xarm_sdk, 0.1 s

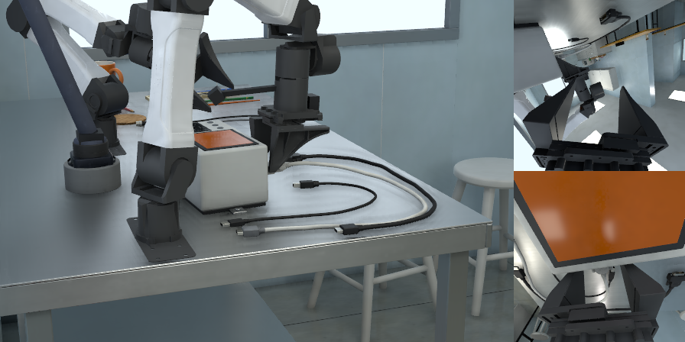R 273 -167 63, -6 0 -100, -12 99 1, 60. L 262 93 130, 64 -73 -24, 74 50 45, 75. Camera -164 -1508 451, 29 92 -28, 95 -30 -1
right.set_servo_cartesian([272.5, -167.0, 63.3, 179.5, -3.3, -173.0])
right.set_gripper_position(681)
left.set_servo_cartesian([262.4, 93.1, 129.5, 118.8, 59.5, 66.6])
left.set_gripper_position(850)

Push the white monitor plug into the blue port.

right.set_gripper_position(828)
